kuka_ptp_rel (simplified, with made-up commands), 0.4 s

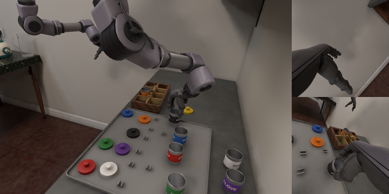R joints -2 31 74 71 -70 -91, 347 -400 65, 0 0 -100, 35 94 0, 44, tips 15 16 124, 23 75 125, 5 76 125, -11 40 66, -27 37 59. L joints -5 12 95 152 55 -158, 454 349 131, 1 45 -89, -96 -25 -14, 96, tips 15 12 123, 26 -105 124, 5 -106 125, -16 -106 122, -40 -102 103. Torso joints 702. Base. Camera -246 -785 503, 64 61 -47, 71 -70 5

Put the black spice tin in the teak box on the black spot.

R: PTP_REL {A1 -3.50, A2 0.32, A3 16.23, A4 -3.87, A5 -2.88, A6 13.88}
R: GRIP(27.0)
R: SET_thumb({thumb_x 1.1, thumb_y 11.8, thumb_z -3.2})
R: SET_index({index_x -0.2, index_y -8.6, index_z -2.3})
R: SET_middle({middle_x 0.0, middle_y -7.5, middle_z -2.0})
R: SET_ring({ring_x 0.0, ring_y 0.1, ring_z -4.1})
R: SET_little({little_x 0.1, little_y 0.0, little_z -2.4})
L: PTP_REL {A1 0.00, A2 0.09, A3 0.04, A4 0.07, A5 0.04, A6 -0.01}
